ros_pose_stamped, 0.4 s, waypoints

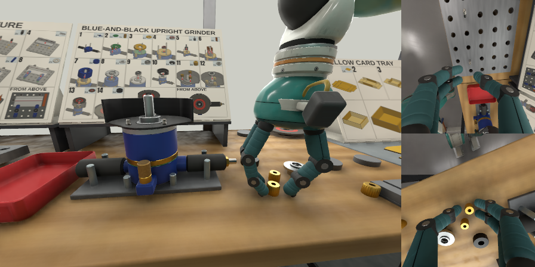R 363 -141 18, 0 4 -100, 31 95 4, 23, tips 0 -21 146, 12 19 147, -12 20 146. L 372 452 195, 0 0 -100, 98 -17 0, 19, tips 0 19 145, 12 -18 146, -12 -18 147. Base. Head -6 16. Camera 190 -10 148, 96 -10 -27, -11 -99 0
right_pose: {position: {x: 0.3631, y: -0.1413, z: 0.0184}, orientation: {x: -0.157, y: -0.987, z: -0.021, w: 0.002}}
right_gripper: {position: 0.0232}
right_thumb: {thumb_x: 0.0000, thumb_y: -0.0208, thumb_z: 0.1457}
right_index: {index_x: 0.0115, index_y: 0.0193, index_z: 0.1465}
right_middle: {middle_x: -0.0115, middle_y: 0.0198, middle_z: 0.1463}
left_pose: {position: {x: 0.3725, y: 0.4523, z: 0.1949}, orientation: {x: 0.766, y: 0.643, z: 0.002, w: 0.001}}
left_gripper: {position: 0.0192}
left_thumb: {thumb_x: 0.0000, thumb_y: 0.0186, thumb_z: 0.1451}
left_index: {index_x: 0.0115, index_y: -0.0177, index_z: 0.1465}
left_middle: {middle_x: -0.0115, middle_y: -0.0177, middle_z: 0.1467}
base: {forward: 0.0000, left: 0.0000, turn_left: 0.000}
head: {pan: -0.107, tilt: 0.276}

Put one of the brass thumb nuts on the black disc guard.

right_pose: {position: {x: 0.3633, y: -0.1414, z: 0.0188}, orientation: {x: -0.160, y: -0.987, z: -0.018, w: 0.001}}
right_gripper: {position: 0.0139}
right_thumb: {thumb_x: 0.0000, thumb_y: -0.0148, thumb_z: 0.1457}
right_index: {index_x: 0.0115, index_y: 0.0143, index_z: 0.1465}
right_middle: {middle_x: -0.0115, middle_y: 0.0158, middle_z: 0.1463}
left_pose: {position: {x: 0.3723, y: 0.4523, z: 0.1953}, orientation: {x: 0.766, y: 0.643, z: 0.002, w: 0.001}}
left_gripper: {position: 0.0191}
left_thumb: {thumb_x: 0.0000, thumb_y: 0.0195, thumb_z: 0.1451}
left_index: {index_x: 0.0115, index_y: -0.0185, index_z: 0.1465}
left_middle: {middle_x: -0.0115, middle_y: -0.0176, middle_z: 0.1468}
base: {forward: 0.0000, left: -0.0001, turn_left: 0.000}
